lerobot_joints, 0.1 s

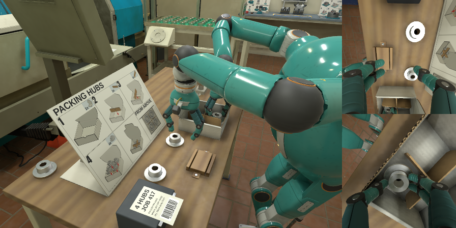R joints 105 53 -93 125 -91 70 -115, 349 -86 896, 0 1 -100, 88 48 1, 42, tips 0 -32 145, 12 28 147, -12 28 147. L joints 100 67 -76 101 -80 88 39, 484 209 1002, 1 -1 -100, 96 -29 1, 62, tips 0 40 146, 12 -39 147, -12 -39 147. Torso joints 464. Base. Camera 453 795 1422, 10 -85 -52, -99 -12 1
{"right_j1.pos": 104.7, "right_j2.pos": 52.6, "right_j3.pos": -93.4, "right_j4.pos": 125.0, "right_j5.pos": -90.9, "right_j6.pos": 69.8, "right_j7.pos": -115.0, "right_grip.pos": 34, "right_thumb_x.pos": 0.0, "right_thumb_y.pos": -31.7, "right_thumb_z.pos": 145.3, "right_index_x.pos": 11.5, "right_index_y.pos": 28.1, "right_index_z.pos": 146.8, "right_middle_x.pos": -11.5, "right_middle_y.pos": 27.6, "right_middle_z.pos": 146.6, "left_j1.pos": 100.1, "left_j2.pos": 67.1, "left_j3.pos": -75.8, "left_j4.pos": 100.8, "left_j5.pos": -79.5, "left_j6.pos": 88.2, "left_j7.pos": 38.5, "left_grip.pos": 49, "left_thumb_x.pos": 0.0, "left_thumb_y.pos": 40.0, "left_thumb_z.pos": 145.8, "left_index_x.pos": 11.5, "left_index_y.pos": -38.8, "left_index_z.pos": 146.6, "left_middle_x.pos": -11.5, "left_middle_y.pos": -38.6, "left_middle_z.pos": 146.9, "t1.pos": 464.2, "forward.pos": 0.0, "left.pos": 0.0, "turn_left.pos": 0.0}

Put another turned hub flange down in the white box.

{"right_j1.pos": 105.4, "right_j2.pos": 53.1, "right_j3.pos": -92.8, "right_j4.pos": 125.3, "right_j5.pos": -89.8, "right_j6.pos": 70.3, "right_j7.pos": -115.2, "right_grip.pos": 35, "right_thumb_x.pos": 0.0, "right_thumb_y.pos": -30.7, "right_thumb_z.pos": 145.3, "right_index_x.pos": 11.5, "right_index_y.pos": 29.6, "right_index_z.pos": 146.8, "right_middle_x.pos": -11.5, "right_middle_y.pos": 30.0, "right_middle_z.pos": 146.6, "left_j1.pos": 100.4, "left_j2.pos": 66.7, "left_j3.pos": -75.6, "left_j4.pos": 100.3, "left_j5.pos": -79.0, "left_j6.pos": 88.3, "left_j7.pos": 41.3, "left_grip.pos": 49, "left_thumb_x.pos": 0.0, "left_thumb_y.pos": 40.2, "left_thumb_z.pos": 145.8, "left_index_x.pos": 11.5, "left_index_y.pos": -39.2, "left_index_z.pos": 146.7, "left_middle_x.pos": -11.5, "left_middle_y.pos": -39.0, "left_middle_z.pos": 146.9, "t1.pos": 464.2, "forward.pos": -0.1, "left.pos": 0.1, "turn_left.pos": 0.0}
